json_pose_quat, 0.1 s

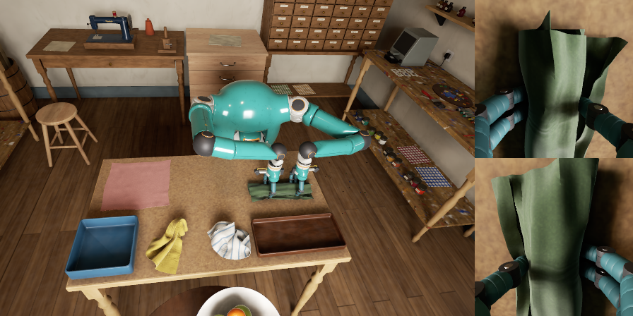R 395 58 17, 1 0 -100, -100 1 -1, 52, tips 0 -34 145, 12 35 146, -12 35 146. L 398 183 19, 2 -1 -100, 100 0 2, 50, tips 0 34 145, 12 -33 147, -12 -34 146. Base. Camera 1192 -266 1000, -71 14 -69, 13 99 7
{"right": {"position": [0.395, 0.058, 0.017], "rotation": [0.002, -0.704, 0.711, -0.004], "gripper": 0.052, "thumb": [0.000, -0.034, 0.145], "index": [0.012, 0.035, 0.146], "middle": [-0.012, 0.035, 0.146]}, "left": {"position": [0.398, 0.183, 0.019], "rotation": [0.013, 0.708, 0.706, 0.003], "gripper": 0.050, "thumb": [0.000, 0.034, 0.145], "index": [0.012, -0.033, 0.147], "middle": [-0.012, -0.034, 0.146]}, "base": [0.000, 0.000, 0.000]}

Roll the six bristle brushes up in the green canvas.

{"right": {"position": [0.397, 0.058, 0.015], "rotation": [0.003, -0.704, 0.711, -0.005], "gripper": 0.037, "thumb": [0.000, -0.025, 0.143], "index": [0.012, 0.025, 0.145], "middle": [-0.012, 0.025, 0.145]}, "left": {"position": [0.399, 0.183, 0.017], "rotation": [0.014, 0.706, 0.708, 0.004], "gripper": 0.035, "thumb": [0.000, 0.023, 0.143], "index": [0.012, -0.024, 0.145], "middle": [-0.012, -0.023, 0.145]}}
